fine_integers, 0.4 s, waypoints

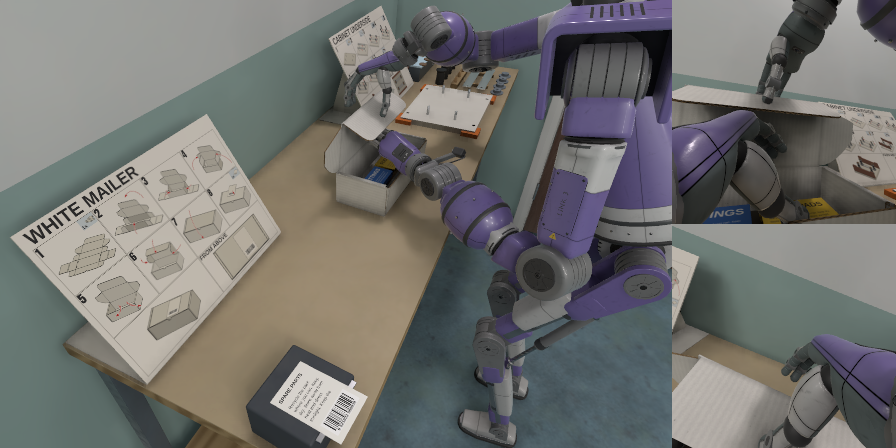R 511 4 1004, 9 26 -96, 100 -4 8, 77, tips 15 -1 124, 21 91 125, 4 91 125, -13 91 122. L 442 -18 900, 43 -74 -51, -80 -6 -60, 71, tips 16 -4 125, 21 -89 125, 4 -89 125, -13 -92 122. Base. Camera 139 931 1455, 34 -70 -63, -90 -43 -1
51052,385,100386,-21518,-20852,-3690,7655,1496,-86,12378,2106,9069,12528,388,9069,12517,-1281,9085,12202,44214,-1849,90028,16164,-20589,14734,7059,1604,-355,12514,2098,-8879,12521,395,-8949,12505,-1265,-9217,12172,0,0,0

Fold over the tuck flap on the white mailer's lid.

51246,305,100068,-21553,-20891,-3763,6934,1359,588,12426,2106,9107,12539,386,9070,12514,-1281,9098,12202,44103,-1900,89640,16219,-20540,14620,6758,1486,-582,12378,2090,-8872,12517,391,-8851,12510,-1268,-8890,12167,-5,-2,0
